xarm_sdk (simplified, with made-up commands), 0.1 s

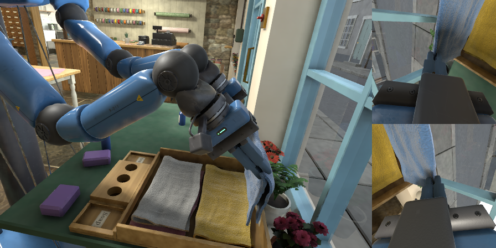R 797 -330 968, 73 -1 -68, 68 0 73, 5. L 797 -133 967, 73 0 -68, -68 0 -73, 5. Base. Camera 706 -673 1189, -13 91 -40, 98 17 6
right.set_servo_cartesian([797.2, -329.6, 967.6, 133.1, 0.1, 89.7])
right.set_gripper_position(49)
left.set_servo_cartesian([797.1, -132.7, 967.5, -133.1, 0.0, -90.2])
left.set_gripper_position(42)
base.move(0.0, 0.0, 0.0)

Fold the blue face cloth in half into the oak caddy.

right.set_servo_cartesian([797.6, -329.7, 964.6, 133.0, 0.2, 89.6])
right.set_gripper_position(44)
left.set_servo_cartesian([797.7, -131.8, 964.5, -133.0, 0.0, -90.1])
left.set_gripper_position(44)
base.move(0.0, -0.1, 0.0)
